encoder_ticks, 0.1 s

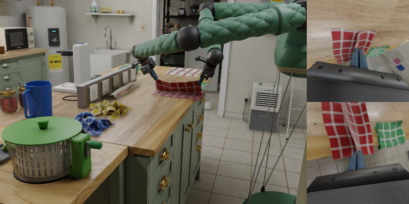R joints 94 10 -122 120 61 -92 111, 584 36 1003, 44 -36 -82, 0 -92 40, 2. L joints 77 26 -93 69 118 -79 -149, 863 49 1008, -40 -42 -81, 0 -89 46, 2. Torso joints 862. Base. Camera 272 1827 1400, 31 -91 -28, -94 -33 2
3121,2159,655,3410,2738,1000,3308,2,2927,2345,987,2835,3391,1144,353,2,862,0,0,2048

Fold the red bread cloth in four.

3108,2131,649,3385,2741,983,3308,0,2899,2362,1010,2830,3402,1158,306,0,862,0,0,2048
